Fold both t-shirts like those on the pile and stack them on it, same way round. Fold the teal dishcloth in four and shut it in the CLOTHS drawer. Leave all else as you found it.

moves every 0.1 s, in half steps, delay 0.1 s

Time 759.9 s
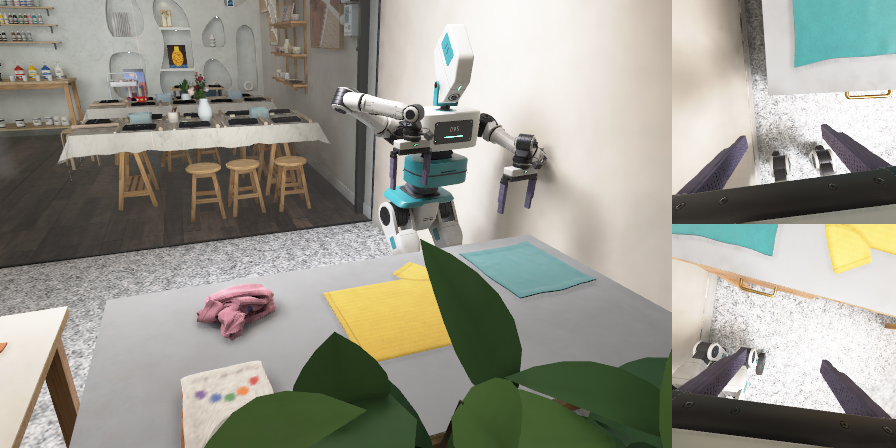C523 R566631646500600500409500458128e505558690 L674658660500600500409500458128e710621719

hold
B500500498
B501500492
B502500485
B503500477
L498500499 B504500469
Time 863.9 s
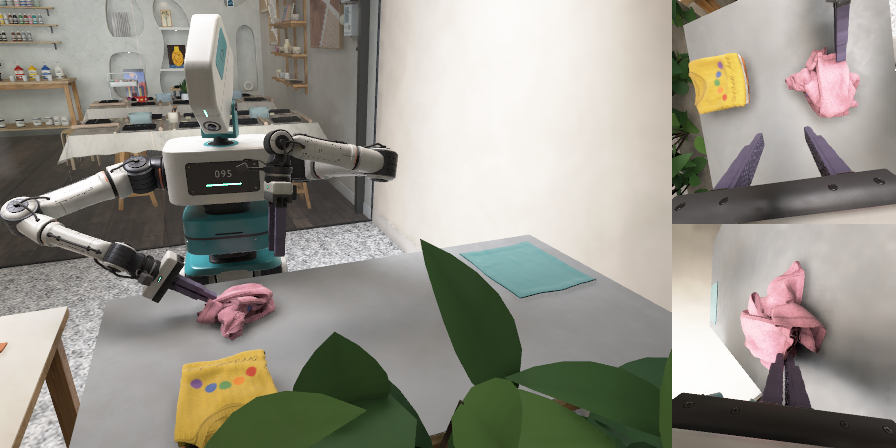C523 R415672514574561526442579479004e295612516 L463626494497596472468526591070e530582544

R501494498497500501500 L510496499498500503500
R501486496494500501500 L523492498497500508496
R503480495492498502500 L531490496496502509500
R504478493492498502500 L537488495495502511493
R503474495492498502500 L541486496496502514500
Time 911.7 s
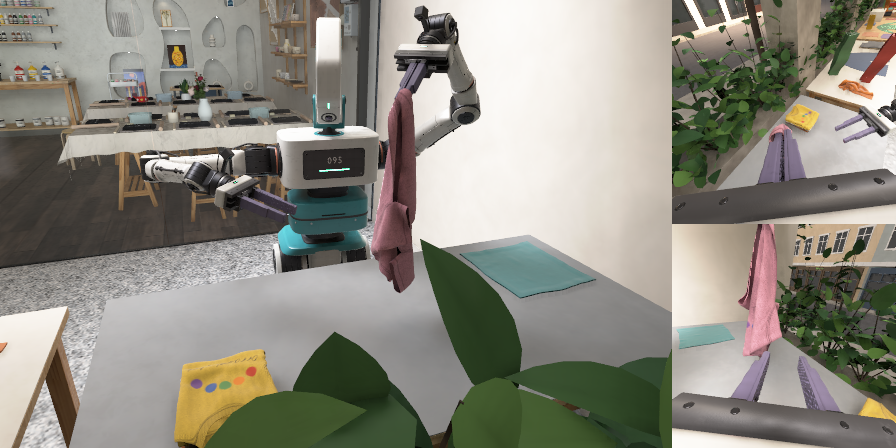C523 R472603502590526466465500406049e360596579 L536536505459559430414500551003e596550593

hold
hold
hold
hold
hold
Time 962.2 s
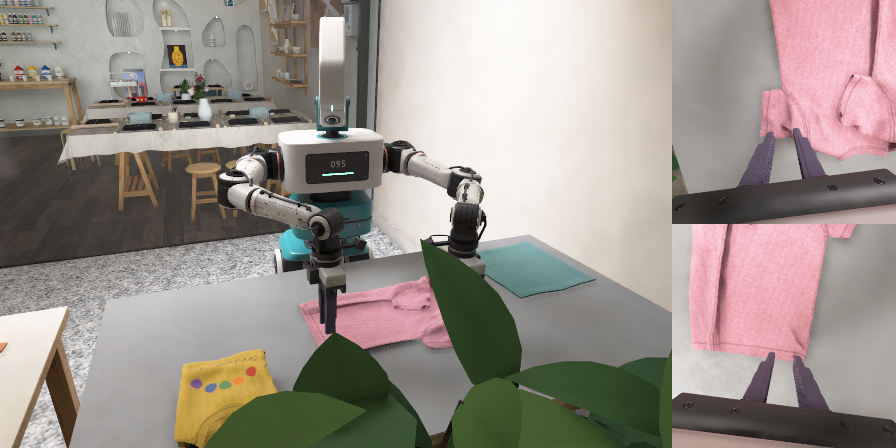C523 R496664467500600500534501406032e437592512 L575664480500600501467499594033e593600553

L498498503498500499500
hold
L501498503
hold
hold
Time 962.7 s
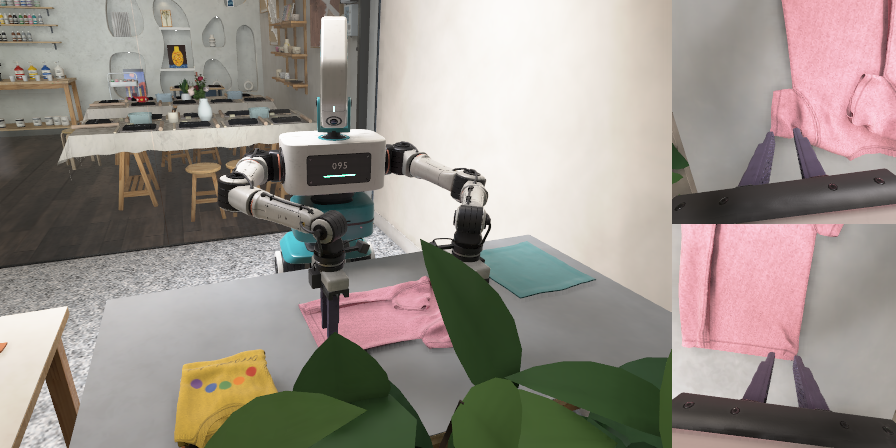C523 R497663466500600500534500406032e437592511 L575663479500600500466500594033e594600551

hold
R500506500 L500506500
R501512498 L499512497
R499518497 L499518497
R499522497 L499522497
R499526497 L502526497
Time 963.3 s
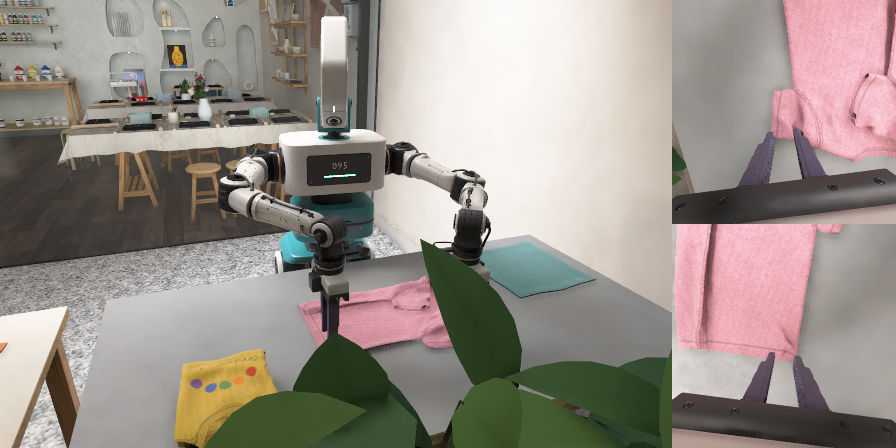C523 R497666465500600500534500406032e437594510 L575666478500600500467500594033e593602551

R501528498 L501528496
R502530497 L501530496
R501530496 L499528497500500500497
R499528497 L499528497
R499524497 L498524496
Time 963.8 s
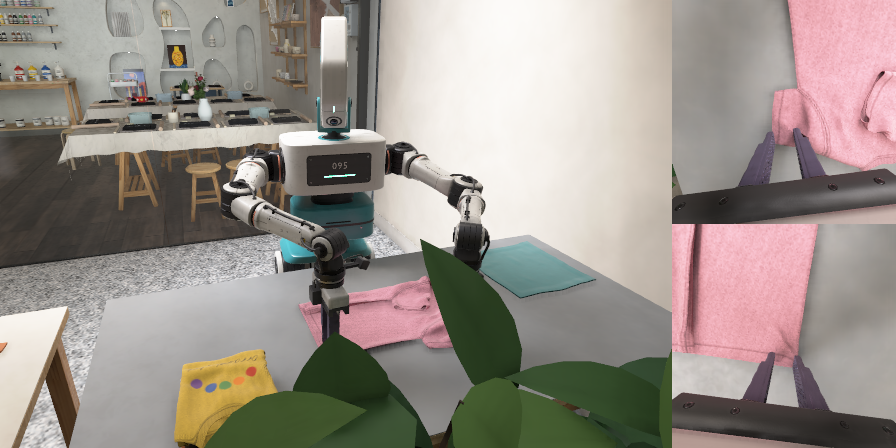C523 R497674464500600500534501406032e439599510 L575674477500600500466500594033e591606550

R499518497 L499518497
R501514498 L501514498
hold
hold
R499504502500500500494 L502506501500500500495
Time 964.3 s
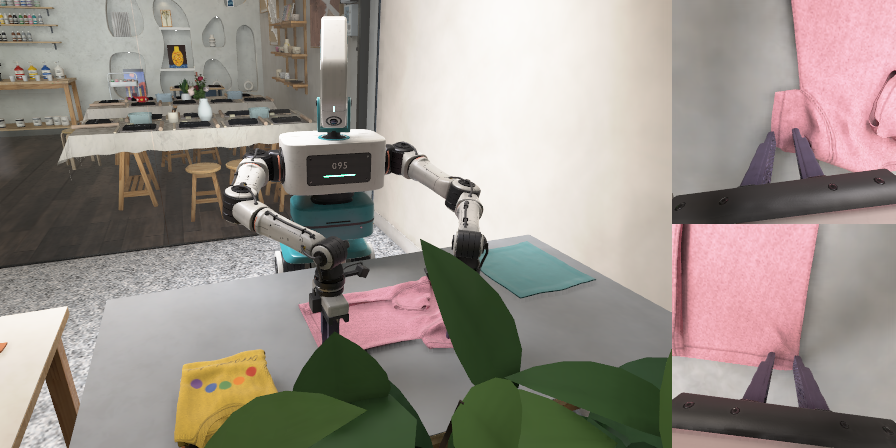C523 R497678464500600500534500406032e439600511 L575677477500600500466500594030e590607550

R498504503500500500490 L499506504500500500490
R497504505 L498506506
R498504506500500500490 L498506506502500501495
R498504506500500500494 L498506506
R497504505500500500490 L498506506500500500495
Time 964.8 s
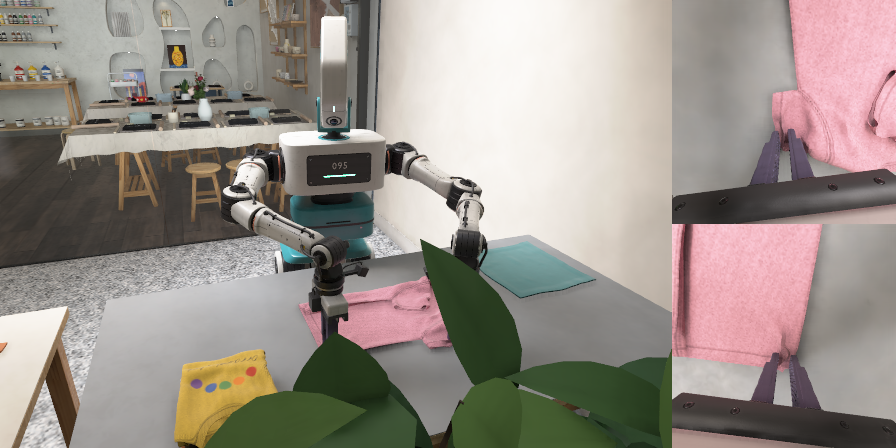C523 R497678465500600500534500406019e438600510 L575677477500600500466500594015e591608551

R497504505500500500494 L497506508
R497504505500500500497 L497506508502500501497
R497504508 L499506509
R497504508 L500506507502500501495
R497504505502500501495 L498506506
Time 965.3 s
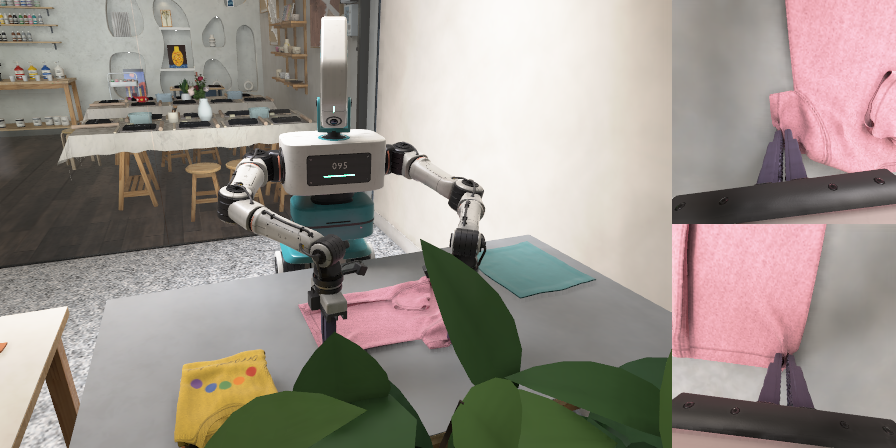C523 R496678466500600499534499406009e436600510 L574677479500600499467501594003e593608552

R497504505 L498506506
L498506506
hold
hold
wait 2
R499502502500500500500 L499498504501500498500
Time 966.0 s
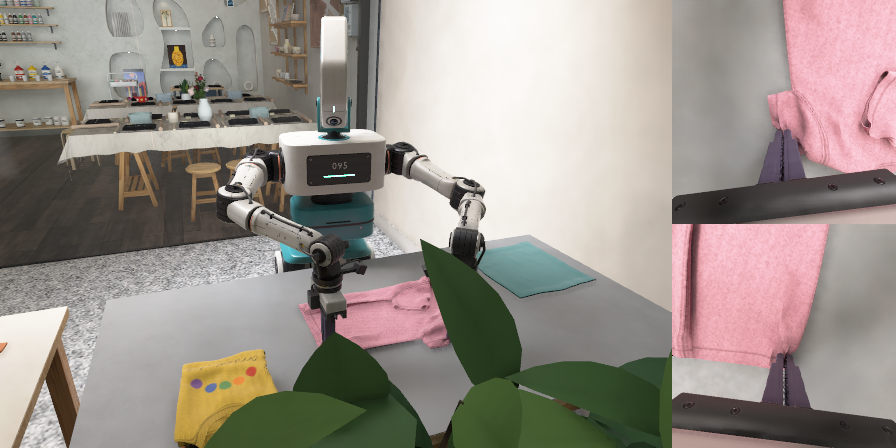C523 R496678467500600500534500406003e435600511 L574677479500600499466501594002e594608552

R498498503498500499500 L498490506498500499500
R498494503 L498480506
R498492503498500499500e490486501 L497474508498500499500
R499490504496500499500 L495472511497500498500
R499488504496500499500 L496470514494500498500
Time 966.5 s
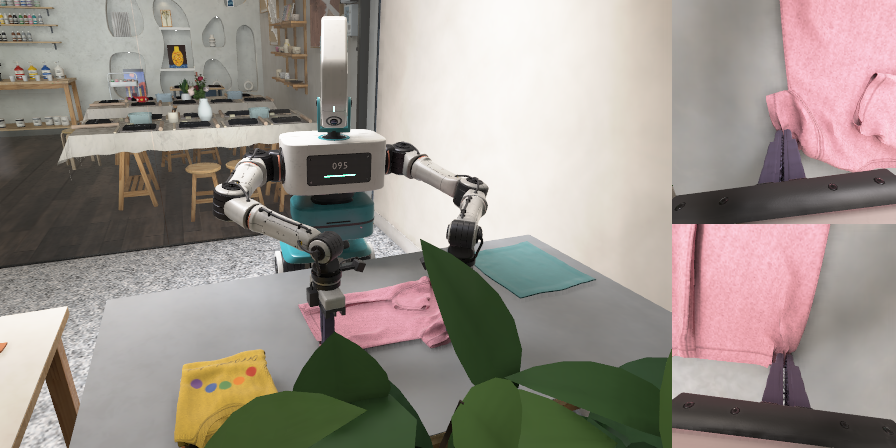C523 R495676468501600497534497406003e433597511 L573672482501600497467503594002e598606555

R497488508497500498500 L495466518496500499500
R496486509497500498500 L493466522497500498500e523478515
R496486509496500499500 L490466527497500498500e526480519
R497486512496500499500 L488466533496500499500
R494488513497500498500 L487466537494500498500
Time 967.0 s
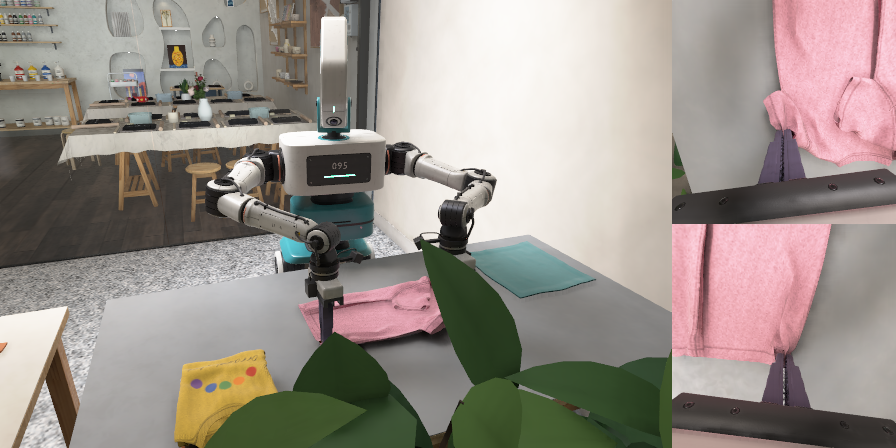C523 R495672471502600493533493406003e428595511 L571662488503600491467509594002e605602560

R493488514497500498500 L485470541494500498500
R495488516494500498500 L485472545494500498500
R495490518494500498500 L484476547497500498500
R492492519497500498500 L481482550497500498500
R492494519497500498500 L480488552494500498500
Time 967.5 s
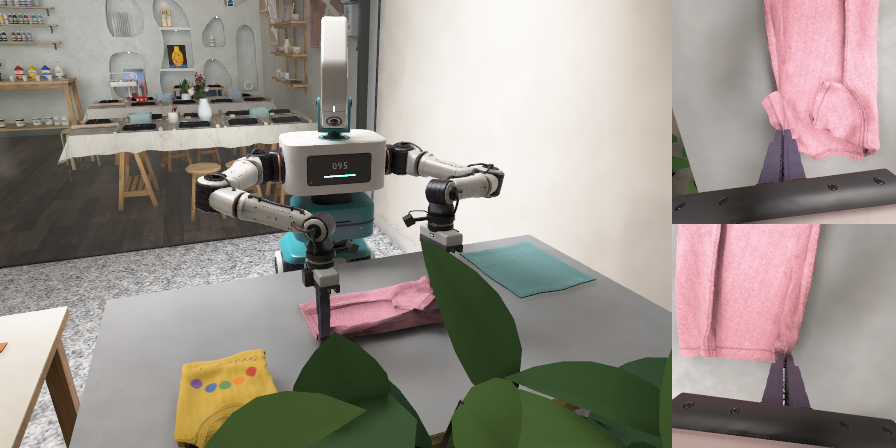C523 R493669475504599489533488407003e423594512 L567656500505599486467515593002e611600565

R494496520494500498500 L482494553494500498500
R494498520494500498500 L482500553494500498500
R492502519497500498500 L481506550494500498500
R493504517497500498500 L483512548495500497500e514502519
R493506517496500499500 L484518547497500498500e510500514
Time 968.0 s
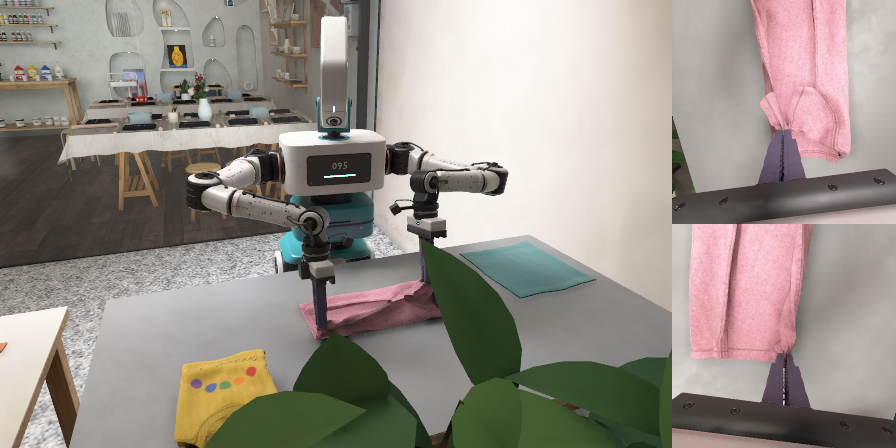C523 R491669480506598484533483407003e416593513 L562655514507597478467523592002e617601572

R495508516494500498500 L484522542494500498500
R496508514494500498500 L487526537494500498500
R495506511 L488526533497500498500
R495510511497500498500 L490528529497500498500
R497512508497500498500e488498504 L492530523496500499500
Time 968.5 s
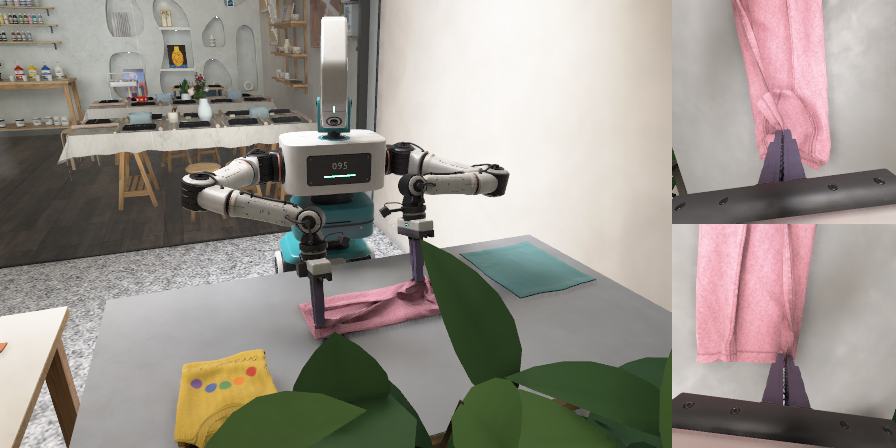C523 R490671484507597479533478408003e413593514 L558662525509596473468528590002e619603576

R497510508496500499500 L494530520496500499500
R498508506496500499500 L495528516497500498500
R498510503 L495526511497500498500
R498510503498500499500 L496524509497502498500
R499508502 L498520506496500499500
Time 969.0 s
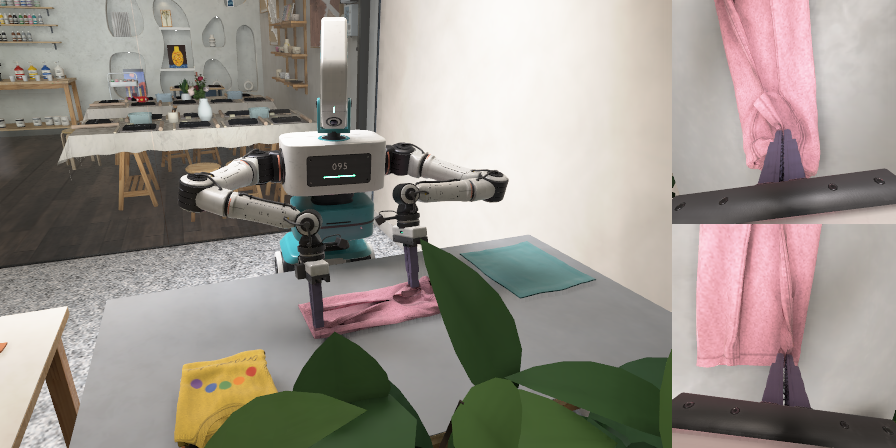C523 R489674486509597475532474409003e410594515 L556670530511595469469533589002e619608577

R499506502497500501500 L499518504496500499500
hold
R502502501498500499500 L499502502
hold
R500500500
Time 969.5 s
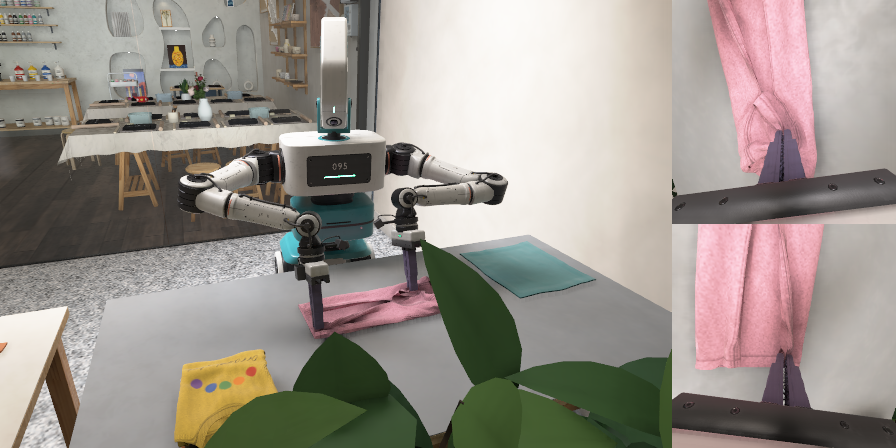C523 R489675486509596474532472409003e410595515 L556673531511594468469534589002e619610578

hold
hold
hold
R499498497
hold
hold
hold
R500500500500500500517 L500500500500500500518
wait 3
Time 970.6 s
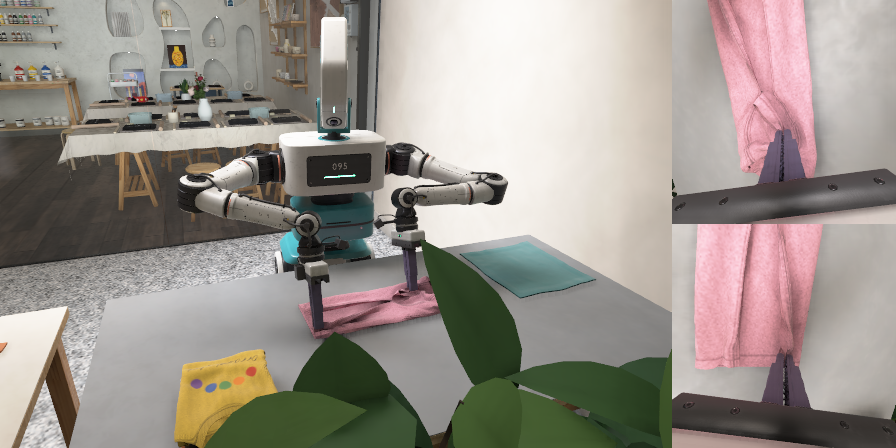C523 R489674486509596474532472409003e410595515 L556673531511594468469534589003e619610578

hold
hold
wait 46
R499500502
R497500508 L498500506
R495500516 L496500514
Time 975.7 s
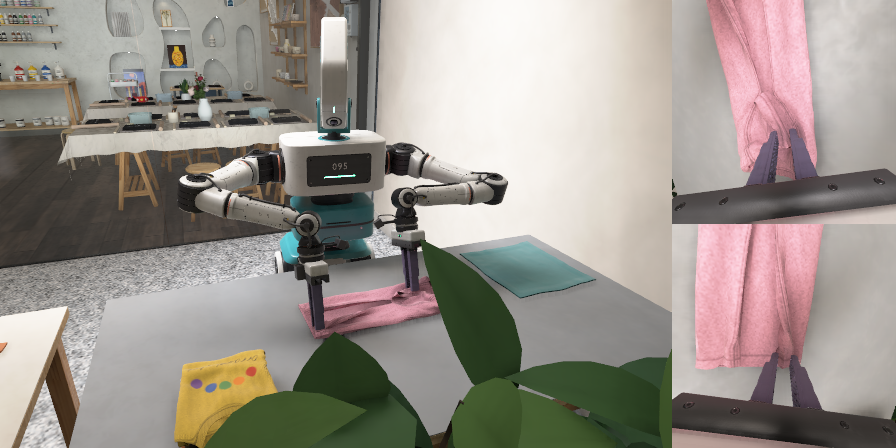C523 R489674486509596474532472409020e410595515 L556673531511594468469534589020e619610578

R492500519 L495498518
R492500519 L495496518
R494500520 L495496516
R493498522 L494496513
R492498523 L494492513501502498500
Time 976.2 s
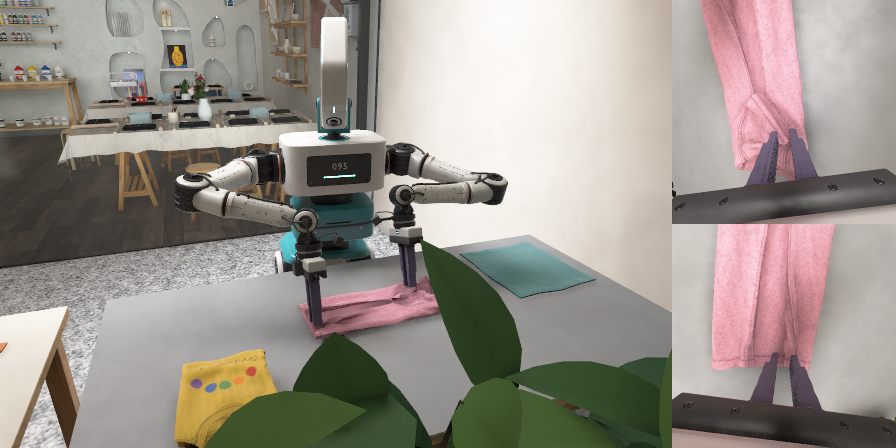C523 R487674492509596474532472410020e407595517 L554672536511594467469534589020e619610578

R490498522 L495488511501504498500
R493494522501504498500 L494484506504508498500
R492490523501510498503 L492478504506510499503
R492484523501512498500 L489474502506512499500
R492478523502512497500 L488474500505514496504
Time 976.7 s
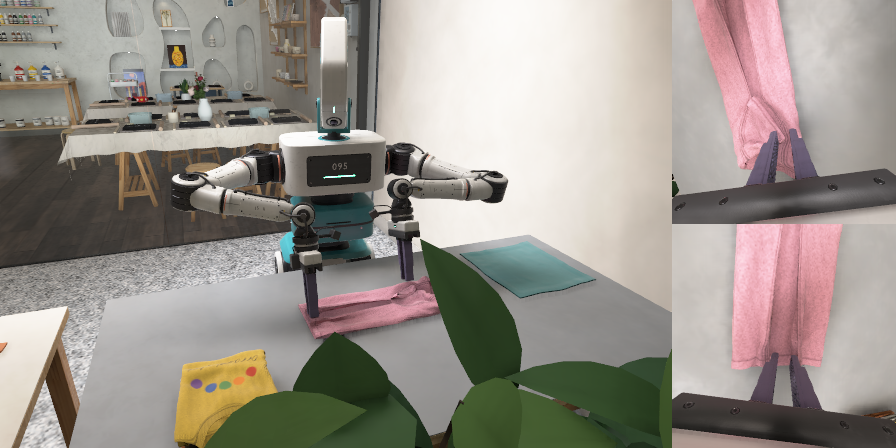C523 R485672498509596473527472408020e405594518 L553667537510595469475532591020e619608576

R493480522503518495500 L487476491506518494500
R492482519503522495500e495486504 L484478485506524494500
R492484519504526493500 L481478478506528494500e484480477
R494486520504530493504 L479478470506528494503e483474475
R493486517503532492500 L473478461506528494500e478476469
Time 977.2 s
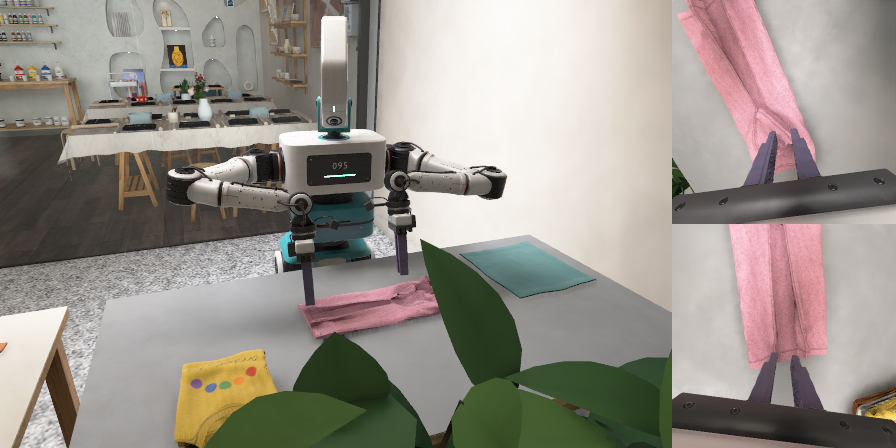C523 R482667504509596474503474404027e402591519 L547660532509596473500527596027e614601569

R493486517504534491500 L472480455508530496500e470486466
R493486517505534492500 L468478450506530494500
R493488517505532492503 L466482449506530494503
R494488513504534493500 L465484448506530494500
R496490514504534493500 L462486449506530494500
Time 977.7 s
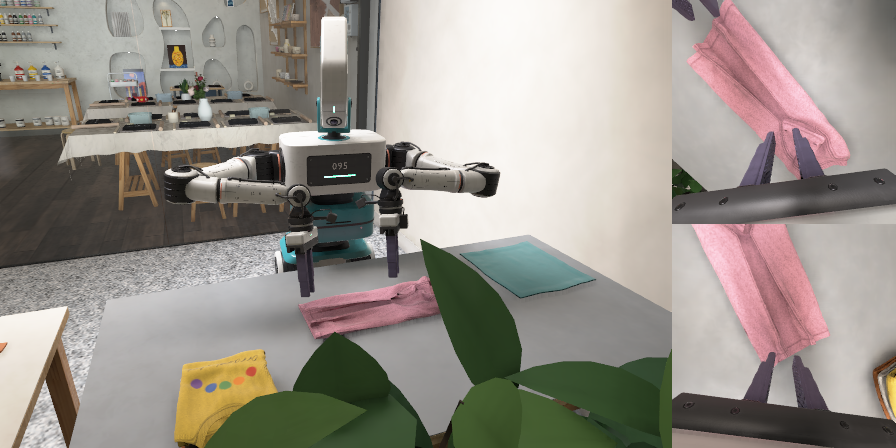C523 R481663508509596475473478406030e400591520 L539655520507597478526520594030e606598561

R498494511504534491500 L463492451506530494500
R497496508504534491500 L462496456504530493500
R498498506503530492500 L458498458503530495500
R499500504503528492503 L455500459502528497503
R501500503503528492500 L453504459502528497500
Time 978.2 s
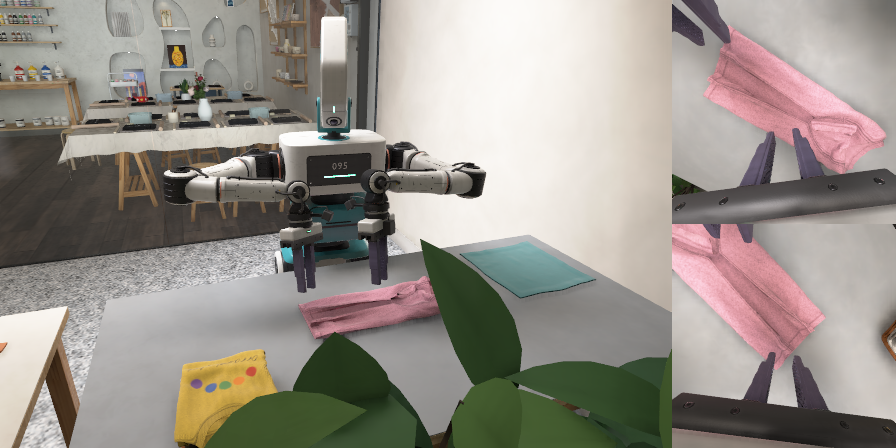C523 R480662511509596475441485421030e400592520 L527653506507598482556511582030e590596549

R501502503504528493500 L450506460502528497504
R501502503504526493500 L450506460502526497500
R499502502502524494500 L450506460502526497500
R499502502502524494500 L450508463501526498500
R502502501502526494500 L452508464501526498500
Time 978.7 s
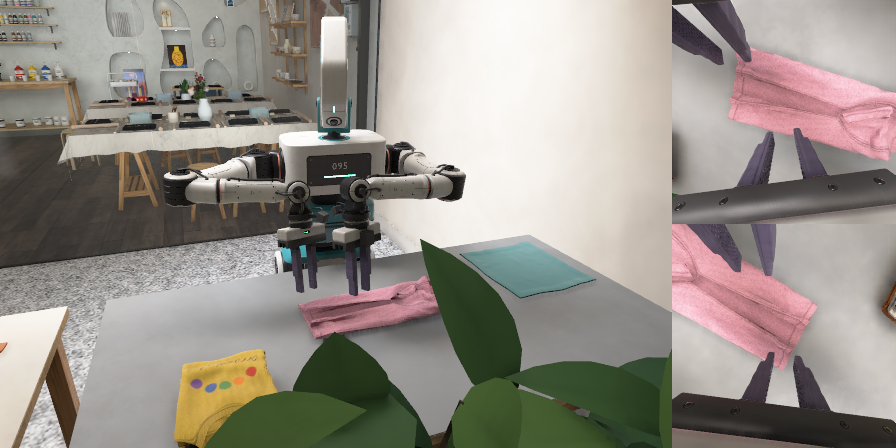C523 R480662512509597476423491436033e400593520 L514655496506599484574507567034e577596544

R502502501502526494500 L454510468502526497500
R502502501502524494503 L457510471502526497500
R500502500503522495500 L460510476502524497500
R500504500503520495500 L463510480501522498500
R500504500502516494500e496498502 L468510484499516497500
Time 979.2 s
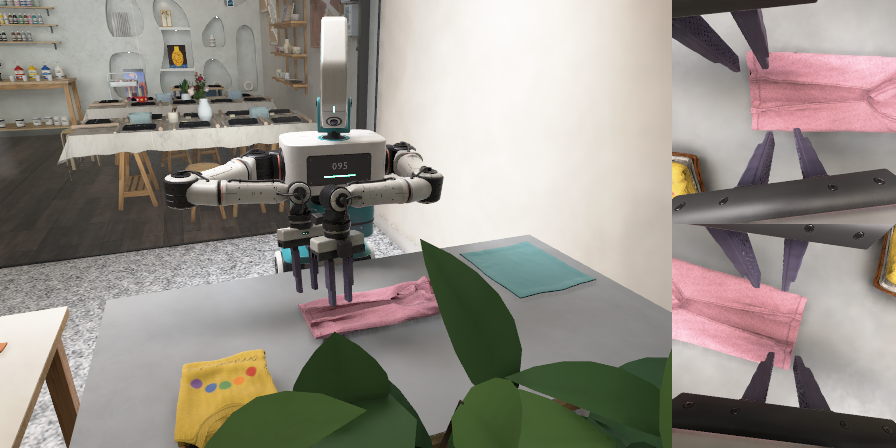C523 R480663512508597476410496456036e400594520 L502658488505599486588502547034e561596541

R502502501501510496500 L471510486498512499500
R501502503501506498500 L473512487500510500500
R500504500500504500500 L478516490500508500500
R500502500500504500500 L478514493498506499500
R502502501501504498500 L480514494498506499500
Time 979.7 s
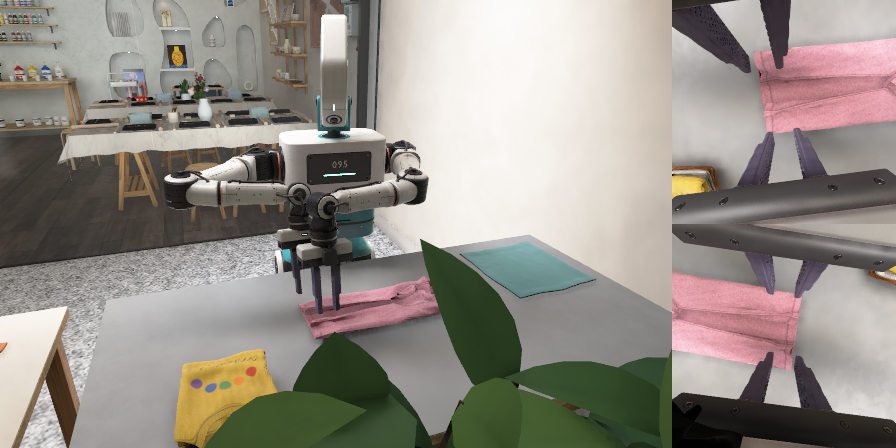C523 R480664512508597475407499464036e400594520 L495661485505599486593501538034e551597540

R500504500501504498500 L482516495500506500500
R500504500500504500500 L483514496500506500500
L491508496
hold
L500500500
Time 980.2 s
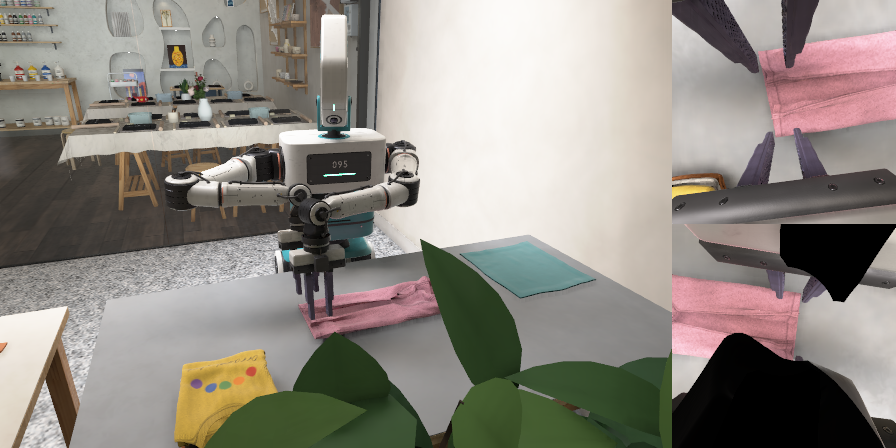C523 R481664512508597476406499467036e401595520 L491665484505599485594500533034e546599541

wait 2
R500504500 L500504500
R500510500 L500510500
R500516500 L501516498
R500518500 L501520498
R500522500 L502524501
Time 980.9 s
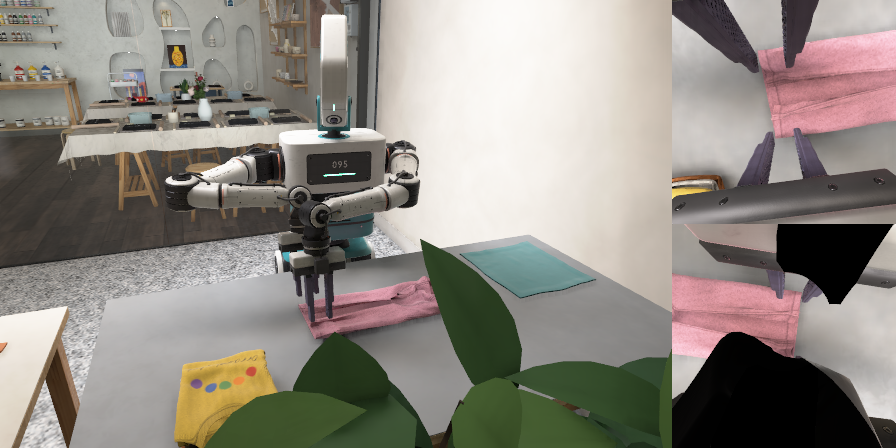C523 R481666512508597476406500466036e401596520 L491667484505599485594500533034e546600541

R500526500 L503524499
R502526501 L502524497
R502524501 L501526498
R500522500 L500524500
R500520500 L501520498
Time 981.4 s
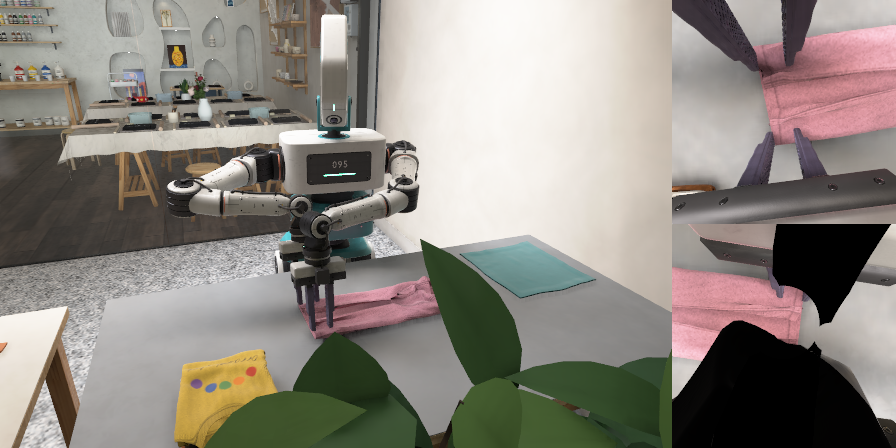C523 R481674512508597476406500467036e401600519 L491674483505599485594500533034e546604541

R500516500 L501516498
R500512500 L501512498
hold
hold
hold
